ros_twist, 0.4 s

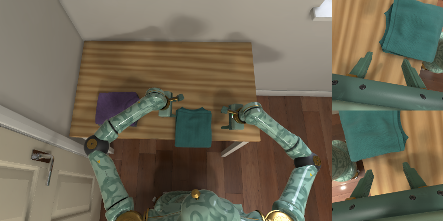R 530 -138 915, 14 36 -92, 99 -2 14, 65. L 580 103 931, 14 -36 -92, -99 2 -15, 65. Base. Camera 212 102 2015, 31 3 -95, 2 -100 -3

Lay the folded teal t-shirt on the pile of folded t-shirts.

right_twist: {linear: {x: -0.033, y: -0.004, z: 0.026}, angular: {x: -0.05, y: -0.07, z: -0.01}}
right_gripper: {position: 0.065}
left_twist: {linear: {x: -0.051, y: 0.050, z: 0.028}, angular: {x: -0.16, y: -0.06, z: -0.02}}
left_gripper: {position: 0.065}
cmd_vel: {linear: {x: 0.000, y: 0.000}, angular: {z: 0.000}}
